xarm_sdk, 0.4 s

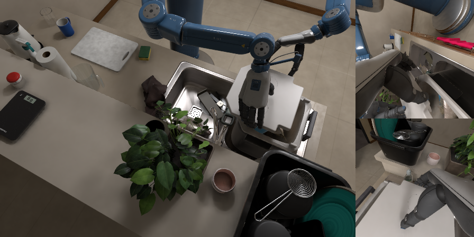R 973 -39 430, 16 39 -91, 70 -69 -18, 136, tips 21 -16 175, 30 145 178, 6 148 178, -18 150 173, -39 142 148. L 790 144 402, 48 -48 -74, 83 52 20, 106, tips 31 -4 177, 30 -132 178, 6 -131 177, -14 -136 172, -39 -135 152. Camera 1258 -505 1242, -41 12 -91, 32 95 -2
right.set_servo_cartesian([973.0, -39.0, 430.0, -168.9, -22.3, 40.9])
right.set_gripper_position(850)
right.move_thumb(21.4, -15.7, 175.1)
right.move_index(29.8, 144.9, 178.0)
right.move_middle(5.5, 147.9, 178.3)
right.move_ring(-18.1, 150.0, 172.8)
right.move_little(-39.0, 142.0, 148.4)
left.set_servo_cartesian([789.6, 143.9, 402.0, 164.9, 40.1, 112.5])
left.set_gripper_position(661)
left.move_thumb(30.7, -4.3, 177.1)
left.move_index(30.0, -131.8, 178.4)
left.move_middle(5.6, -131.3, 177.4)
left.move_ring(-14.4, -136.3, 172.2)
left.move_little(-39.3, -134.6, 152.1)

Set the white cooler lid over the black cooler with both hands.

right.set_servo_cartesian([1028.6, 13.8, 425.5, -169.1, -23.0, 39.6])
right.set_gripper_position(785)
right.move_thumb(21.6, -16.0, 175.5)
right.move_index(28.8, 131.8, 180.9)
right.move_middle(5.4, 147.2, 178.5)
right.move_ring(-18.2, 149.5, 172.9)
right.move_little(-37.4, 134.2, 151.8)
left.set_servo_cartesian([853.1, 185.8, 398.1, 164.3, 40.0, 112.4])
left.set_gripper_position(674)
left.move_thumb(21.1, -2.6, 176.8)
left.move_index(29.9, -131.2, 178.3)
left.move_middle(5.4, -131.3, 177.4)
left.move_ring(-18.0, -132.4, 173.0)
left.move_little(-39.0, -134.8, 151.8)
